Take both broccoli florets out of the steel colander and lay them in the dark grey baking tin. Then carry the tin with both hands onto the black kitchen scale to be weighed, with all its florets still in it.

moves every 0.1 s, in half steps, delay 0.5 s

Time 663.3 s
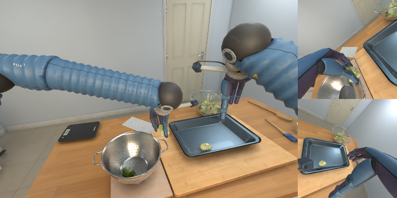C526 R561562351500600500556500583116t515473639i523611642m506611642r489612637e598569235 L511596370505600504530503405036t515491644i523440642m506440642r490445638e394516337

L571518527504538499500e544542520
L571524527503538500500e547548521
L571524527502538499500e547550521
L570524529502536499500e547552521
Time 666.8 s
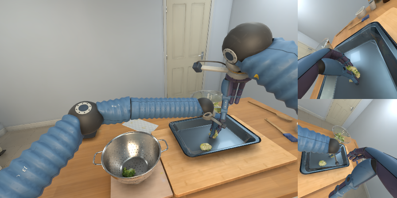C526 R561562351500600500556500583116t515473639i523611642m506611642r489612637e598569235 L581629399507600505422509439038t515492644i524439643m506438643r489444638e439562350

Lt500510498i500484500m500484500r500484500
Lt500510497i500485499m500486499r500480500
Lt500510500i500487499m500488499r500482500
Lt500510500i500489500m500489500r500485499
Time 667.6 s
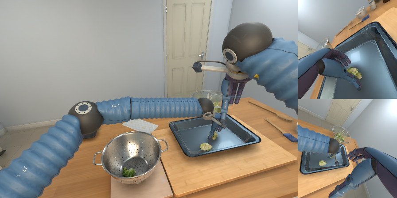C526 R561562351500600500556500583116t515473639i523611642m506611642r489612637e598569235 L581629399507600505422509439072t515506642i524418642m506418642r489420638e439562350

Lt500498500
hold
Lt500497499
L497494500t500497500
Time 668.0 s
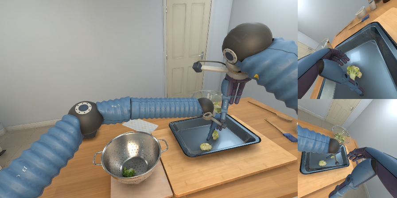C526 R561562351500600500556500583116t515473639i523611642m506611642r489612637e598569235 L581629399507600505422509439097t515518642i523406642m507406642r489405637e439562350

L497482500t500497500
L499462498
L490440493
L476422488498502501500e483474497
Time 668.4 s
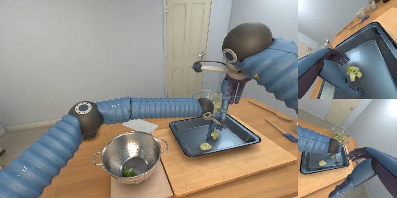C526 R561562351500600500556500583116t515473639i523611642m506611642r489612637e598569235 L581629399507600505422509439096t515516641i523405642m507405642r489405638e439562350

L452426478497506500500e457466506
L428444465496510501500e427472515
R496498501 L411462458494512502500e410486523
L407468456494514502500e406488521
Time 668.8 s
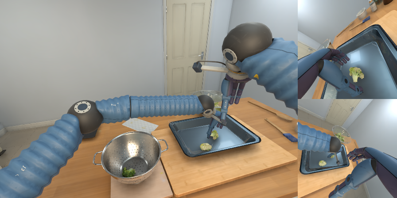C526 R561562351500600500556500583116t515473639i523611642m506611642r489612637e598569235 L581625399507600505421509439092t515512641i523405642m507405642r489405638e439561349

L407474456493514500500e407492518
L408472455493512500500
R499496496 L407474453492512503500
L407474453492514503500e413504509
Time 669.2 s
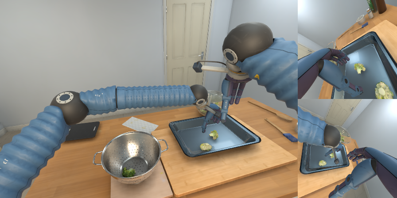C526 R561562350500600500556500583116t515473639i523611642m506611642r489612637e598569235 L569612393507600503418507443092t515513641i523405642m507405642r489405638e428552351

L407472453494514502500e415504505
R499496498 L407472453494512502500e415506502
L409476452492512503500e417512501
L409478452492514503500e418516500
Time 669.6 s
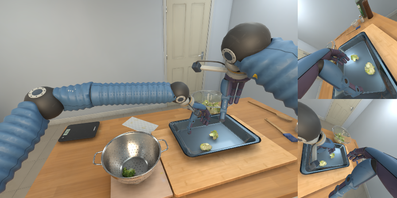C526 R560562351500600500556500583116t515473639i523611642m506611642r489612637e598568235 L550606383507600499413505450092t515513641i523405642m507405642r489405638e405548354

L407482453492514503500e419518497
L407482453494514502500e417520494
L408488451494512502500e420522491
L408492451492512503500e419526490
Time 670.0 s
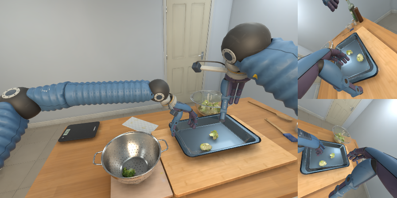C526 R560562351500600500556500583116t515473639i523611642m506611642r489612637e598569235 L530601374506600495409503459092t515513641i523405642m506405642r489405638e385547355

L409494452492514503500e422528487
L409496452494514502500e422532484
L413506454494510502500e424536483
L421516458494508502500e431534483
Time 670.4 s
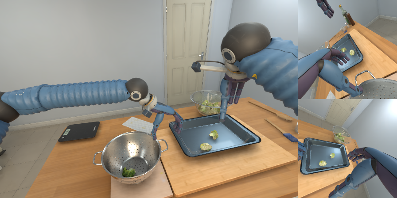C526 R560562351500600500556500583116t515473639i523611642m506611642r489612637e598569235 L510598364504599491405501468092t515513641i523405642m506405642r489405638e365550354

L434524464
L445532468
L456532473498502501500
L466524480
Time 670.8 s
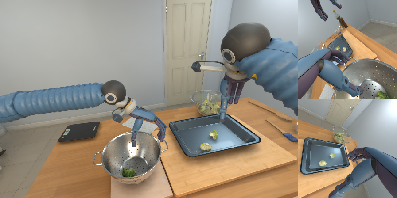C526 R560562351500600500556500583116t515473639i523611642m506611642r489612637e598569235 L490597354502599486403499477092t515513641i523405642m506405642r489405638e346555350

L481512487
hold
L500498497
hold
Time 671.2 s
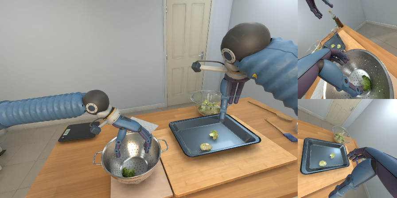C526 R560562351500600500556500583116t515473639i523611642m506611642r489612637e598569235 L476604347501599484402498480092t515513641i523405642m506405642r489405638e331562346

hold
hold
hold
L504496495
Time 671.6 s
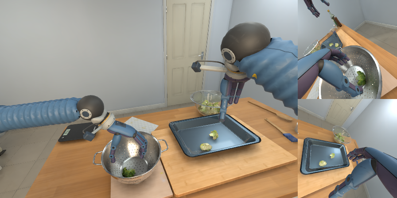C526 R560562351500600500556500583116t515473639i523611642m506611642r489612637e598569235 L472606345501599484402498480092t515513641i523405642m506405642r489405638e326565344

hold
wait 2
L500496497
Lt500499501
hold
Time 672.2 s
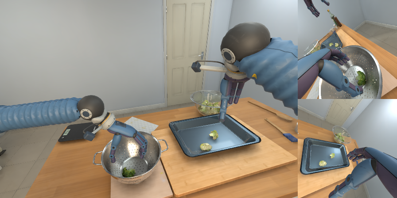C526 R560562351500600500556500583116t515473639i523611642m506611642r489612637e598569235 L472607345501599484402498480092t515513641i523405642m506405642r489405638e327565344

Lt500499501
Lt500499501
Lt500499501
Lt500499501
Lt500499501
Lt500499501
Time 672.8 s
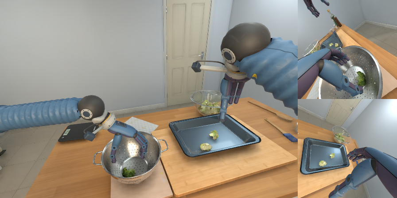C526 R560562351500600500556500583116t515473639i523611642m506611642r489612637e598569235 L472607345501599484402498480092t515512642i523405642m506405642r489405638e327565344

Lt500499501
Lt500498501
hold
hold
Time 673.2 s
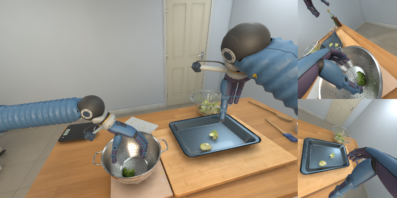C526 R560562351500600500556500583116t515473639i523611642m506611642r489612637e598569235 L473607345501599484402498480091t515511643i523405642m506405642r489405638e327565344

Lt500498500
hold
Lt500498500
hold
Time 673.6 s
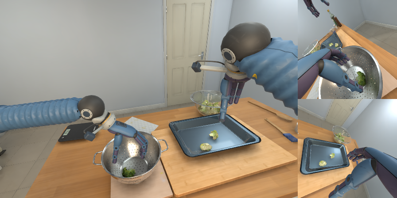C526 R560562351500600500556500583116t515473639i523611642m506611642r489612637e598569235 L473607345501599484402498480090t515510644i523405642m506405642r489405638e327565344

Lt500498501
hold
hold
Lt500498500
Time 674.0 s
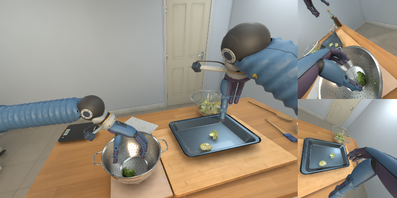C526 R560562351500600500556500583116t515473639i523611642m506611642r489612637e598569235 L472607345501599484402498480086t515506645i523405642m506405642r489405638e327565344

hold
hold
L501502494500498500500t499503496i500504500m500504500r500503500
L501508494499496498500t499500496i500507500m500507500r500507500
L501512494499496498500t500495498i500510500m500510500r500510500
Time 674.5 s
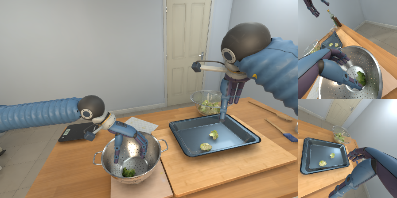C526 R560562351500600500556500583116t515473639i523611642m506611642r489612637e598569235 L472607345501599484402498480085t516505646i523405642m506405642r489405638e327565344

L500514493499494498500t500491501i500510500m500510500r500510500
L501516492499494498500t500495501i500510500m500510500r500510500e497502500
L501516492499494496500t500495501i500505500m500505500r500505500
L501514492499494496500t500499500i499500500m499500500r500504500
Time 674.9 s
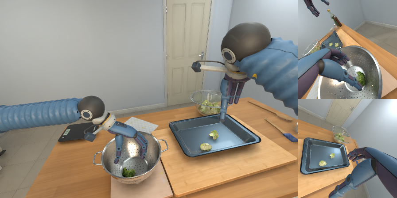C526 R560562351500600500556500583116t515473639i523611642m506611642r489612637e598569235 L473607345501599484402498479084t515507643i523407642m506408642r489406638e327565344

L500514493499496498500t500494501i500502500m500501500
L501512494499496498500t500499500i500502500m500502500
L502508496t500499500i500501500m500501500
L500502497t500495501i500503500m500502500
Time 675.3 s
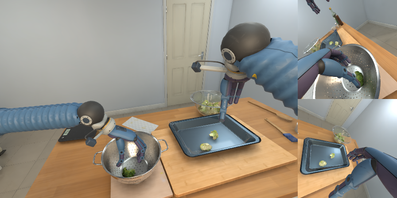C526 R560562351500600500556500583116t515473639i523611642m506611642r489612637e598569235 L473611344504598482403499475063t515499643i523420642m506421642r489420638e326566344

Lt500499500i500501500m500501500
hold
hold
L498512494
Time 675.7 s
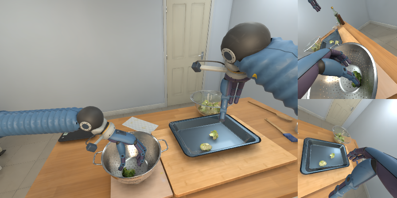C526 R560562351500600500556500583116t515473639i523611642m506611642r489612637e598569235 L473615343506598482404501472058t515495644i523422642m506422642r489422638e324568344

L496526491
L498528494
L502524499
L508522504
L510518507e513500508
